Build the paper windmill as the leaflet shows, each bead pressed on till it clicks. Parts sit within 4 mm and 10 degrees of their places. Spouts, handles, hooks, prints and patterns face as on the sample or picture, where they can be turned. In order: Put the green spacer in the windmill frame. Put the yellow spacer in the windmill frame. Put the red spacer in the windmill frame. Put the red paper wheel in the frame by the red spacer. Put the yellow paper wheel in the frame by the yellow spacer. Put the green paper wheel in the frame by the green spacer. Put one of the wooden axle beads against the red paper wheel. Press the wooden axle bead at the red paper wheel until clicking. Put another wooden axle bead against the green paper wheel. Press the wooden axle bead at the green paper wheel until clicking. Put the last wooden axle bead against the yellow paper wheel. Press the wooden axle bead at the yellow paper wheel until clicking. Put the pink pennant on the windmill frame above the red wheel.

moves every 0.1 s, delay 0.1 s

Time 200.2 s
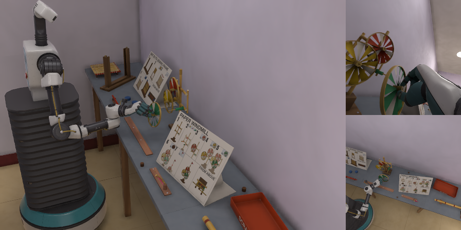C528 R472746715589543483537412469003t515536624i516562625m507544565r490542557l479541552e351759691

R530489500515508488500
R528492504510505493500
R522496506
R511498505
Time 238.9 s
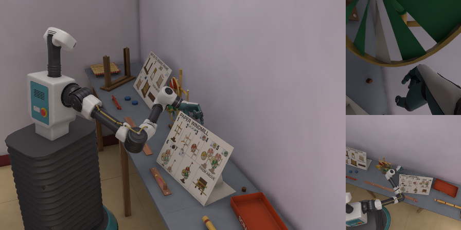C528 R534745683545564438581500559020t515522625i515571626m507544574r490540566l479539559e457738633

R522554486
R519548486
R512536491
R505523496
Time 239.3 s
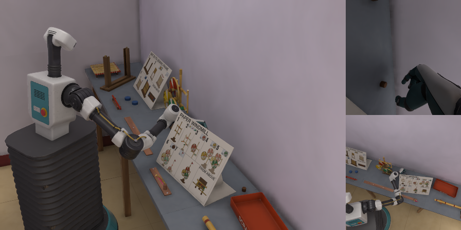C528 R543768678545564438581500559020t515522625i515571626m507544574r490540566l479539559e451747633

R501510499
hold
hold
hold
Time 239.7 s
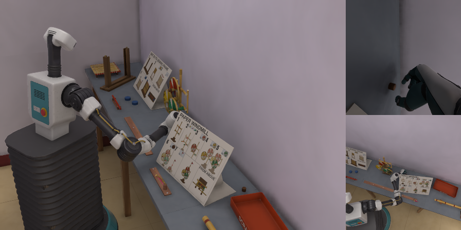C528 R545774677546564438580500559020t515522625i515571626m507544574r490540566l479539559e449750634

R498501500t501504499i500497499
R498504501t501508498i501492498m500500497r500500498l500500499
R499509501t500502500i500498500m499500500r499500500l500500501
R499511501t500504499i500496499m500500499r500500499l500500499
R499511500t500498501i500502501m500500501r500500501l500500501
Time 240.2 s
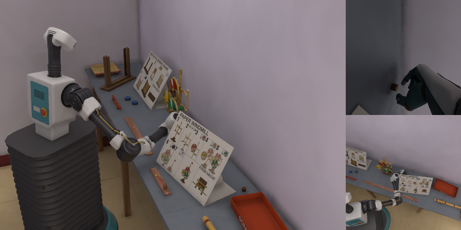C528 R545777677546564438580500560012t515528624i516566624m506544573r490540565l479539559e448752635

R499507500t500504499i500496499m500500499r500500499l500500499
R499502500t500499500i500501500m500500501r500500501l500500501
Rt500506499i500495499m500500499r500500499l501500499
Rt500499501i500502501m500500501r500500501l501500501
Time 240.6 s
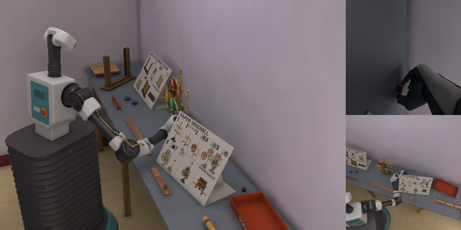C528 R545781677546564438580500560011t515529623i516565624m506543573r490540565l478539559e446755637

Rt500504500i500497500m500500499r500500499l501500499
Rt500502501i500499501m500500501r500500501l500500501
hold
Rt500502501i500498501
Rt500499500
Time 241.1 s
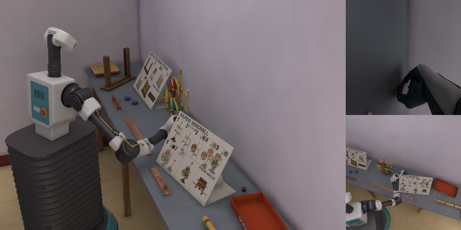C528 R545781677546564438580500560007t515532624i516564625m507543573r490540566l479539559e446755637

Rt500505499i500495499r500500499l500500499
Rt501510497i501491497m500500497r500500497l500500497
Rt501514496i501488496l501500497
Rm500500497r500500497
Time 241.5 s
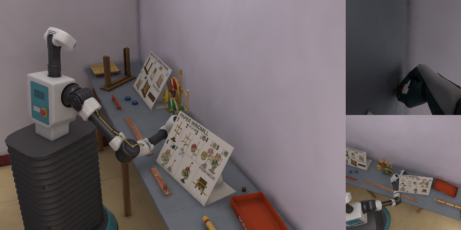C528 R545781677546564438580500560005t515533624i516562625m507543573r490540565l479539559e446755637

Rt501513496i502488496m500500497r500500497l501501497
Rm500500497
Rm500500497r500500497
Rm500500497r500500497l500500498
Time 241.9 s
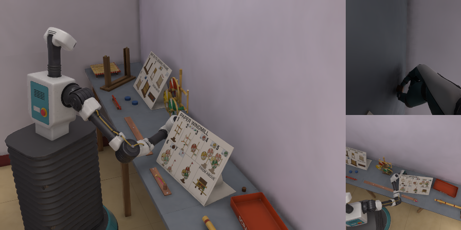C528 R545781677546564438580500560004t515534624i516562625m507544568r490540561l479540555e446755637

hold
Rm500500497r500501497l500500498
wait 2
R495492498m500501498r500501499l500501499
R490485497
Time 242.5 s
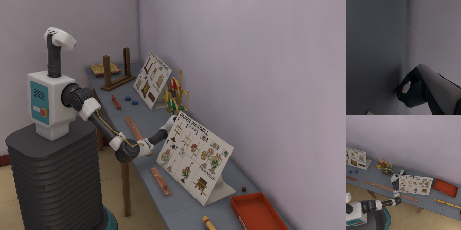C528 R545781677546564438580500559004t515534624i516562625m507544565r490541557l479540552e446755637

R482477497504503498500
R475473499508506497500r499501499l500501499
R471475503512510495500
R470479506516512493500
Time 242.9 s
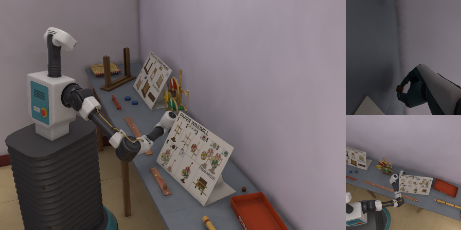C528 R537772677545567441583493555005t515534624i516562625m507545563r490542556l478542551e448745628

R471484508518514492500
R471485509519515492500
R470486510519515493500
R470486511519515493500
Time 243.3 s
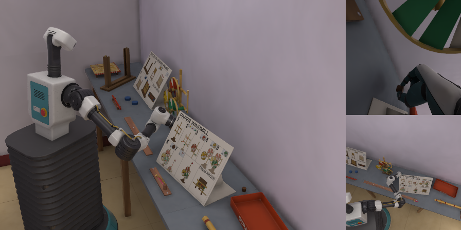C528 R525767681542576451590472534005t515534624i516562625m507545563r490542556l478542551e449740623

R470487511519515492500
R470488512519515492500
R471488512518514492500
R471488512519515492500
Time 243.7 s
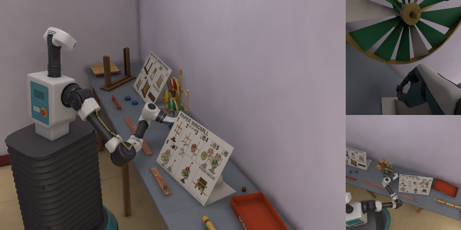C528 R514762686542583464590457505005t515534624i516562625m507545563r490542556l478542551e442755630

R471488513519515492500
R471488513519515492500
R471488514519515492500
R472488514518514492500
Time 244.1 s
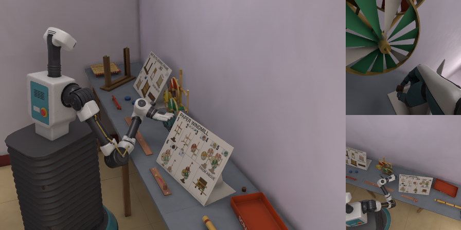C528 R503758692546586478582449474005t515534624i516562625m507545563r490542556l478542551e431771647

R473487514518514492500
R474486514519515492500
R474486515519515492500
R475485516519514492500
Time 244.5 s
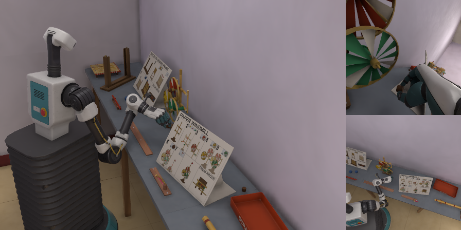C528 R492753698553585490568451445005t515534624i516562625m507545563r490542556l478542551e419780667

R476484517519514492500
R478483518519515492500
R482483519518514493500
R488482521517513493500
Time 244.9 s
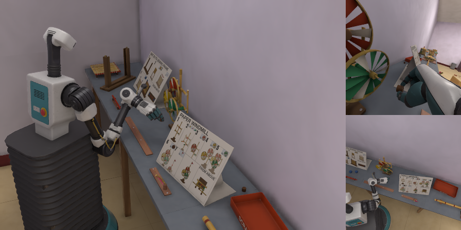C528 R484747706561579500549462422005t515534624i516562625m507545563r490542556l478542551e408781687

R500484521513510494500
R511487520510508496500
R517492515
R516495509502501499500
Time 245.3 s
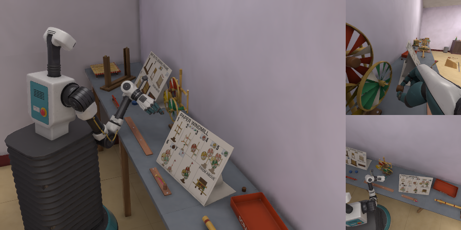C528 R486742714567574505536473410005t515534624i516562625m507545563r490542556l478542551e407776701

R509498504
hold
hold
R498498500500500500500
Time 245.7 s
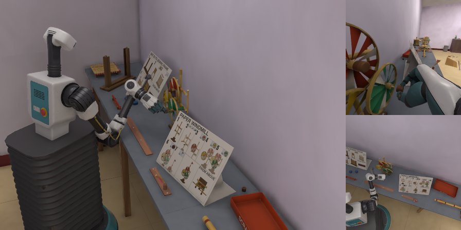C528 R489741716567574505535474410005t515534624i516562625m507545563r490542556l478542551e412775702

hold
R500498501
R501497502501499498500
R503497503
R503498502
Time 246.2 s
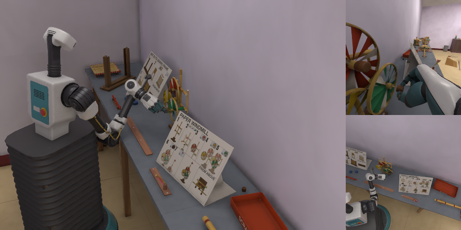C528 R490741716568573505535474410005t515534624i516562625m507545563r490542556l478542551e412775702

R504498502
R504498502
R504498502
R503498502
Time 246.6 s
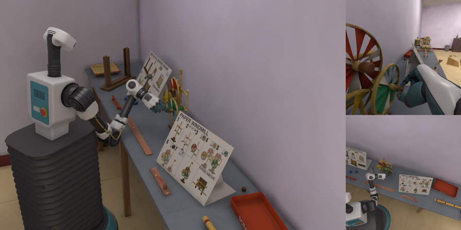C528 R492741717568573506536474410005t515534624i516562625m507545563r490542556l478542551e414774702

R502498502
R501498501
hold
hold
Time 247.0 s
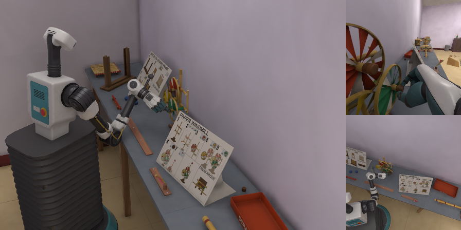C528 R493741718568573506536474410005t515534624i516562625m507545563r490542556l478542551e415774702

Rt500511497i501490497r500501500
Rt500504499i501496499
Rt500499500i500501500r500499500
Rt500497500i500503500r500499500
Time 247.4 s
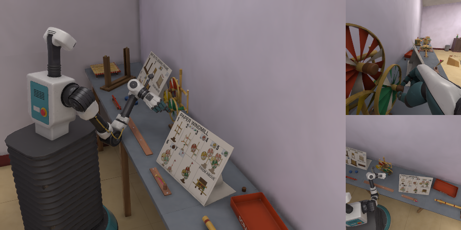C528 R494741718568573506536474410005t515534624i515563625m507545563r490543556l478542551e415774702

Rt501495500i500504500
hold
Rt500496500i500501500m500499502r500500502l500499501
Ri500501500m500499506l500498504
